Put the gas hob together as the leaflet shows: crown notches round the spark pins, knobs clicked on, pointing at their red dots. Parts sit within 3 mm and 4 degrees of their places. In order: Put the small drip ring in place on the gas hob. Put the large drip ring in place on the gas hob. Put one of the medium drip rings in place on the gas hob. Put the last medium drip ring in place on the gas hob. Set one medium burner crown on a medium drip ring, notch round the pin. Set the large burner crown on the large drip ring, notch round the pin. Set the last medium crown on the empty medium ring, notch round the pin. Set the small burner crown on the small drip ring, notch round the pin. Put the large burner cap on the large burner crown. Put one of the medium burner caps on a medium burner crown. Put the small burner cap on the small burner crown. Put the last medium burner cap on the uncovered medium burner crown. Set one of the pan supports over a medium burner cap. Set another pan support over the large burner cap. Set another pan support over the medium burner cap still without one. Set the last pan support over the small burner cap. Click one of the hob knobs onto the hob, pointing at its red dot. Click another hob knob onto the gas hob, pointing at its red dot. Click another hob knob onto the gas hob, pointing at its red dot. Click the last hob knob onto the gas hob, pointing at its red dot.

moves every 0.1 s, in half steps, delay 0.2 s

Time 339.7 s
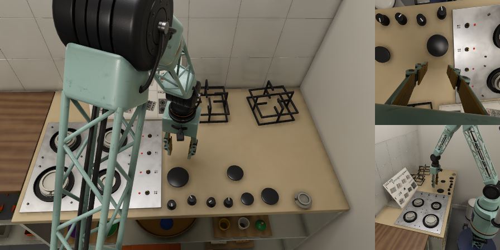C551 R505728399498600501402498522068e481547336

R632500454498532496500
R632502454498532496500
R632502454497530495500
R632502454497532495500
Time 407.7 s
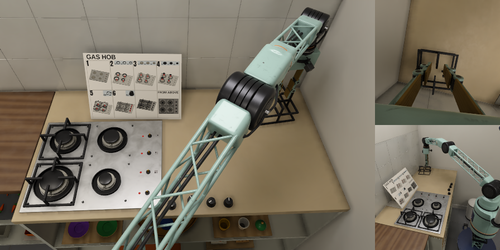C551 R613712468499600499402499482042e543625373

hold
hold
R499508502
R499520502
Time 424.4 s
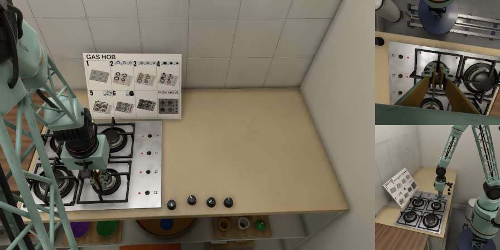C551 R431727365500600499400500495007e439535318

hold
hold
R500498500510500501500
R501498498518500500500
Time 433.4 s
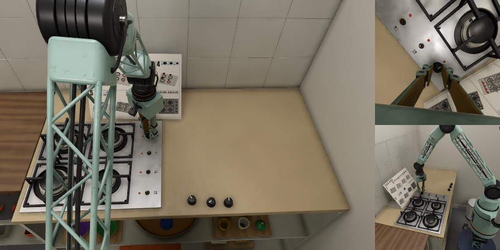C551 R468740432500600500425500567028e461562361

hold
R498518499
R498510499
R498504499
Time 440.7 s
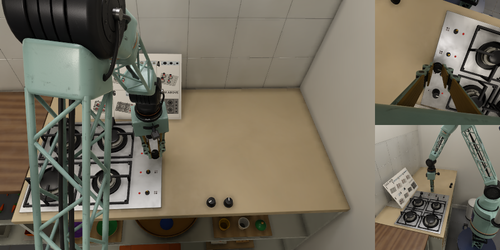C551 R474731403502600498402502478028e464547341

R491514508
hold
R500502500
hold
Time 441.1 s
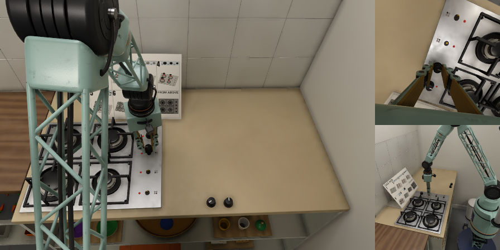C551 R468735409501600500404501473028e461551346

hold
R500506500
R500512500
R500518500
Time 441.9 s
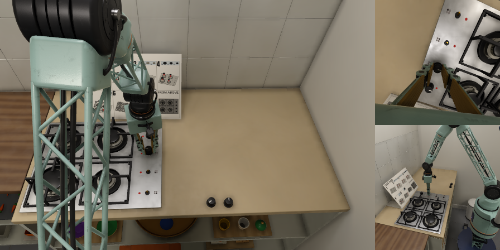C551 R468738409500600500404500473028e462552348

R500516500
R500522500
R500528500
hold
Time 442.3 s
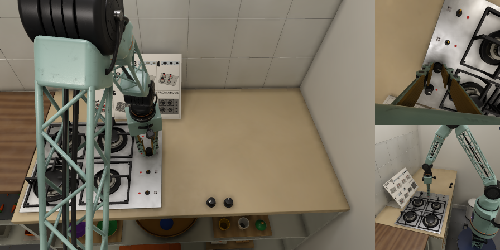C551 R468740409500600500404500473028e462554350

hold
R500518500
R500510500
R500502500
R500498500
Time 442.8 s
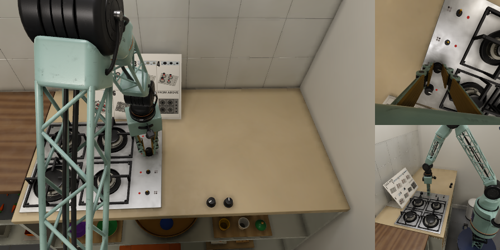C551 R468740409500600501404500473028e462554350

R500496500
hold
hold
R500500500
hold
hold
hold
R500500500500500500513
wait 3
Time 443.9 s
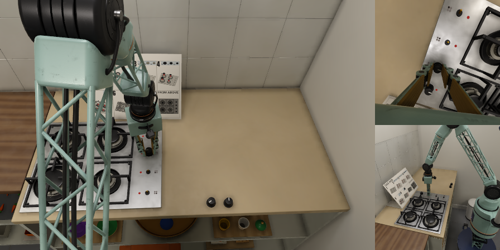C551 R469740409500600501404500473028e462554350

hold
hold
R500494500
R500480500
R501464498500500500512
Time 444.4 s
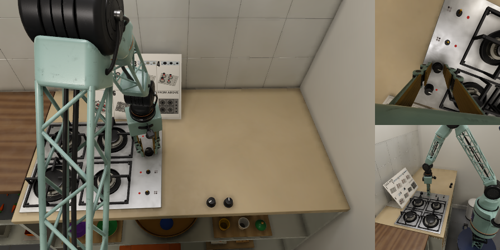C551 R468740409500600500404500473042e462554350

R504456495
R517458486
R542468465497496500500
R567478444497492500500
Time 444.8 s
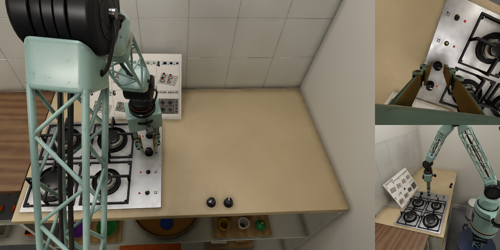C551 R469733409500600501404500473048e462550345

R588486425500486500500
R600490414500482500500
R605494408498480499500
R605498408497478497500
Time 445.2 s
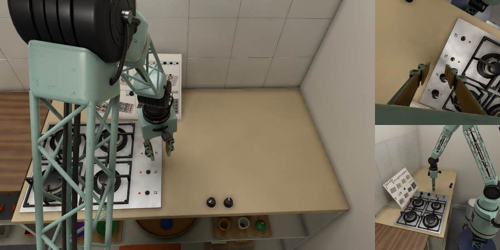C551 R484728396499600501406500466054e469545336

R604500410495478496500
R606502411497478495500
R606506411497480495500
R600508412495482496500
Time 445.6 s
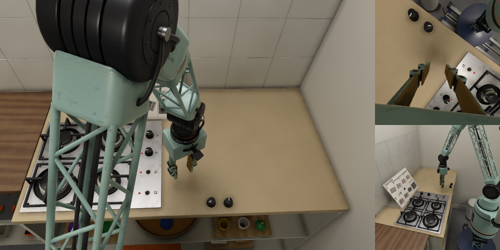C551 R507728377498600501413499451054e482541325

R592514421495486496500
R574518437495492496500
R549520457
R526520478
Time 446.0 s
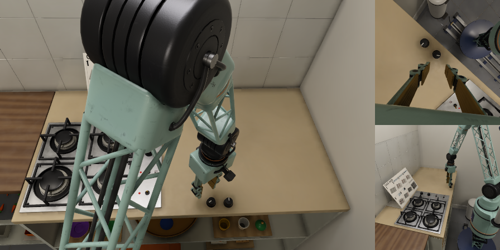C551 R527730360498600502419499441054e496540316

hold
R501504498
hold
hold
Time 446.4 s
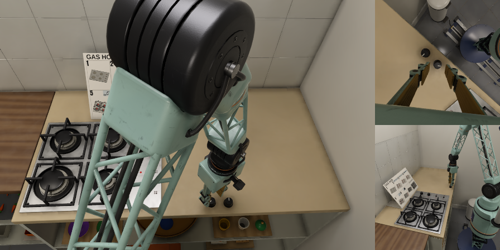C551 R532733356499600501419499441054e501542315

R500510500
R500522500
R500536500
R500542500
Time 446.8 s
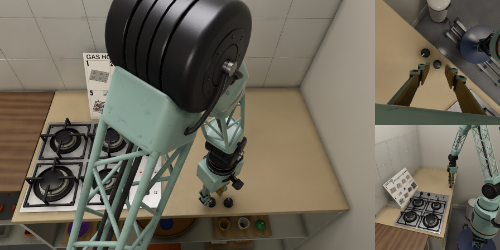C551 R532734356500600500420500441054e501542316

R502536501501500498500
R500526500501500498465
R498514499
R500508500
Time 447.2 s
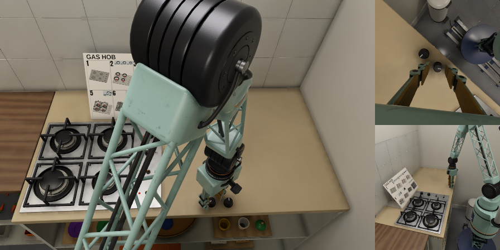C551 R532742356500600500420500441054e506547322

hold
hold
hold
hold
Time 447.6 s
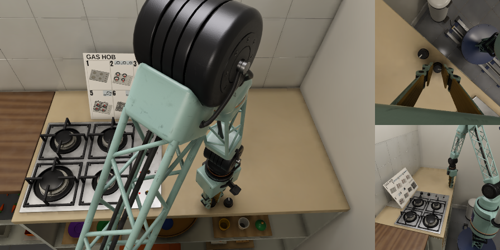C551 R532743356500600500420500441029e507548324

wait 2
R500490500
R496474502
R481456507500502500500
R461446519500506500500
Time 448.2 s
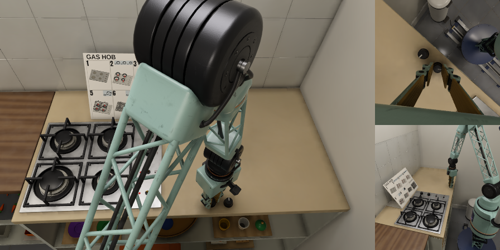C551 R532743356500600500420500441029e506547323

R431452536499516502500
R405464548499526502500
R390480557500534503500
R386490556502536504500
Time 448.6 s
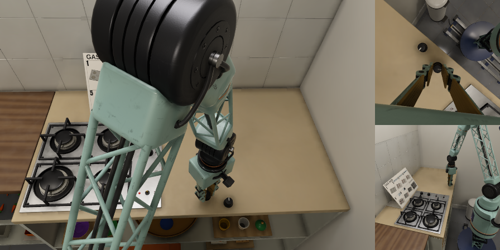C551 R524732360501600500416501445029e495541318

R386498558503536505500
R386502558502536507500
R384504557502536507500
R387508557503536505500
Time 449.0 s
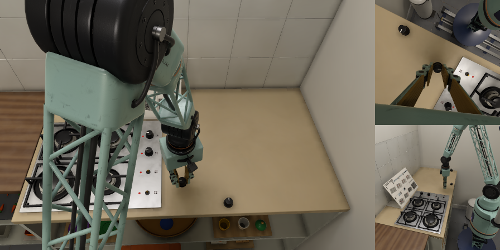C551 R501730372503600499405502469029e479539323

R397514552503526505500
R414518543502516507500
R443522528
R470520514
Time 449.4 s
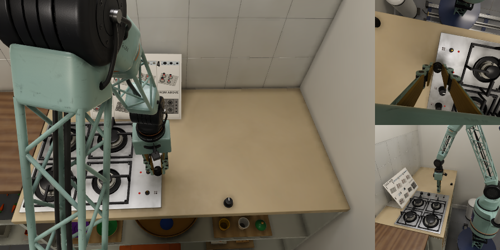C551 R478731383503600499400503492029e466541331

R488514505502500504500
hold
hold
hold
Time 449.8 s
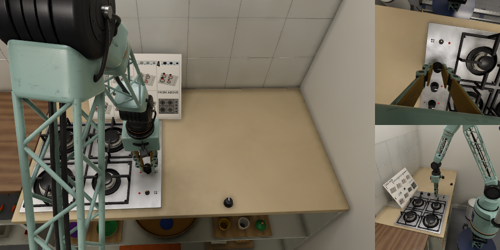C551 R470735387500600500400500495029e462544336

R500506500
R500512500
R500518503
R500520500
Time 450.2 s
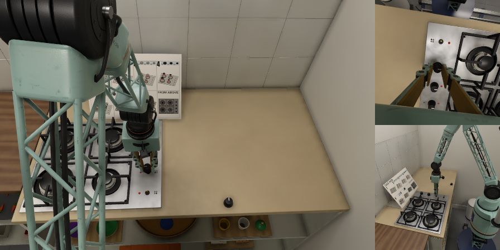C551 R470735387500600500400500495029e463544336

R500520500
R500520500
R500518500
R500518500
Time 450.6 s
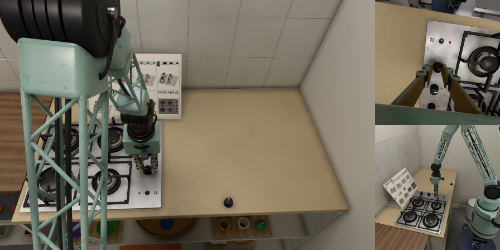C551 R470739387500600500400500495029e463547340

R500522500
R500526500
R500528500500500500500
hold
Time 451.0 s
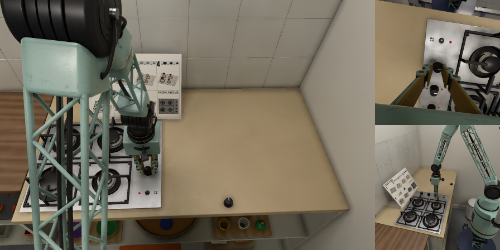C551 R470740387500600500400500495029e463547341

R500518500
R500508500
R500502500
R500498500
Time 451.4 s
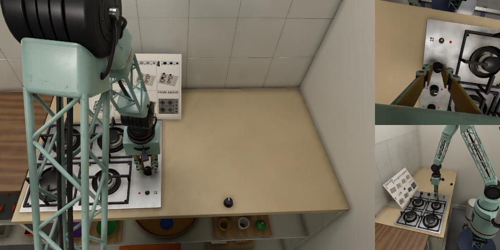C551 R470740387500600500400500495029e463547341

R500496500
hold
hold
R500500500
hold
hold
hold
R500500500500500500512
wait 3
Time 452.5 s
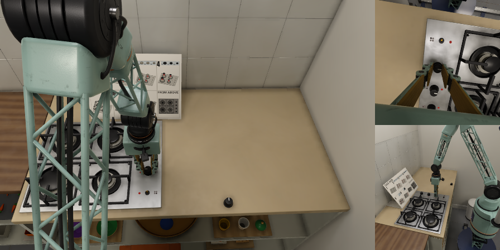C551 R470740387500600500400500495029e463547341

hold
hold
R500494500
R500482500
R501468498
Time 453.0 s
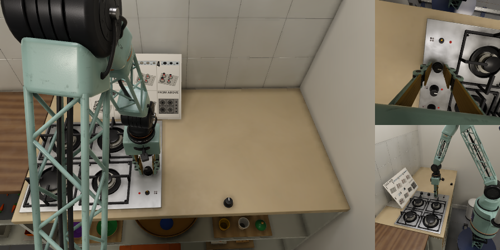C551 R470740387500600500400500495041e463547341

R501460498
R512460495500500500512
R534468487
R563476475
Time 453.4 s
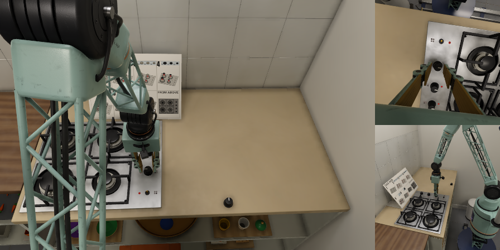C551 R470735387500600500400500495041e463544335

R590484464
R607488459
R615492456
R618498453
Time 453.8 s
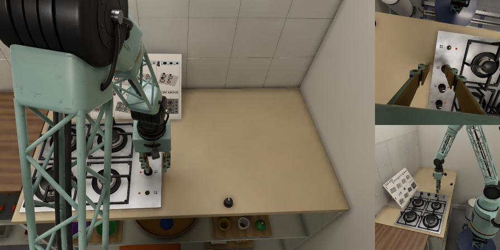C551 R482729382499600501400499495053e469540328

R619500451
R618500453
R616502451
R619504451
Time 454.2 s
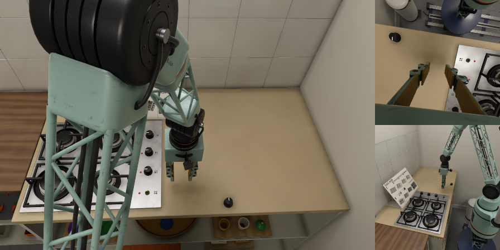C551 R506728373498600501400498495053e484539321

R619506451
R611510455
R599514460
R578518469
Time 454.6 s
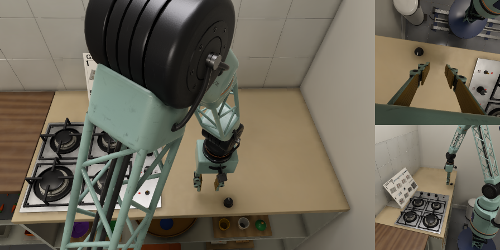C551 R531728363497600502400498495053e498541315

R549520479
R526518491
hold
R503504500
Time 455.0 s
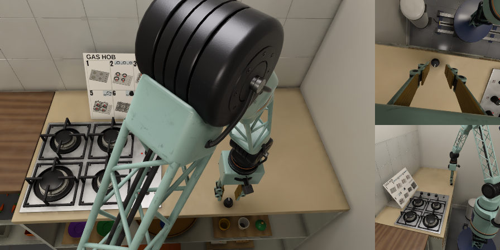C551 R547732356498600501400498495053e509544313

hold
hold
R500510500
R500520500
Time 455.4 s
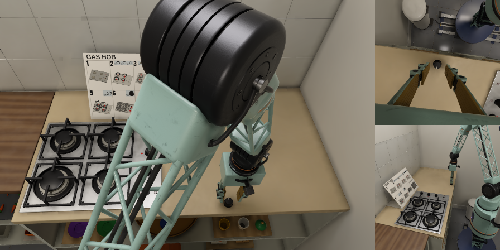C551 R548733356500600501400500495053e510545314

R502536501
R500542500
R500538500
R500526500500500500465
